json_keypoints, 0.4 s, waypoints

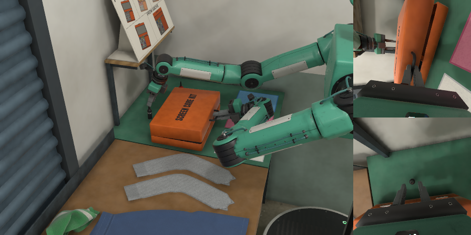R 859 -106 96, 35 -1 -94, 0 -100 1, 33. L 551 -94 81, 94 -1 -35, -35 0 -94, 8. Base. Camera 251 1264 999, 28 -78 -55, -95 -32 -3
{"right": {"points": [816.9, -104.9, 208.7, 859.1, -79.6, 96.1, 859.1, -132.2, 96.6]}, "left": {"points": [438.9, -92.8, 122.3, 546.7, -94.2, 67.8, 556.3, -94.3, 93.8]}, "base": [0.0, 0.0, 0.000]}

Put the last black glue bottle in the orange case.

{"right": {"points": [829.0, -106.0, 156.6, 871.8, -79.9, 44.4, 872.1, -132.6, 44.6]}, "left": {"points": [439.2, -92.0, 122.1, 547.5, -93.3, 68.7, 556.2, -93.5, 92.5]}, "base": [0.1, 0.2, 0.000]}
